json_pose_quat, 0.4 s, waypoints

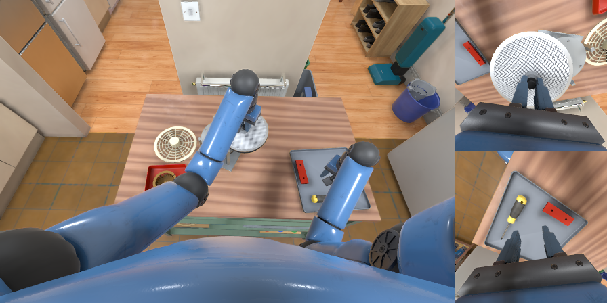R 381 -399 139, 7 -4 -100, 72 69 3, 45. L 545 -73 263, 12 -8 -99, 51 86 -1, 18. Base. Head -1 61. Camera 96 -2 873, 49 -1 -87, -2 -100 0
{"right": {"position": [0.381, -0.399, 0.139], "rotation": [0.041, 0.391, 0.920, -0.003], "gripper": 0.045}, "left": {"position": [0.545, -0.073, 0.263], "rotation": [0.067, 0.265, 0.962, -0.021], "gripper": 0.018}, "base": [0.000, 0.000, 0.000], "head": [-0.019, 1.061]}

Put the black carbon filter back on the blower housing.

{"right": {"position": [0.405, -0.373, 0.165], "rotation": [0.055, 0.245, 0.968, -0.010]}, "left": {"position": [0.591, -0.007, 0.250], "rotation": [0.027, 0.218, 0.976, -0.007], "gripper": 0.000}}
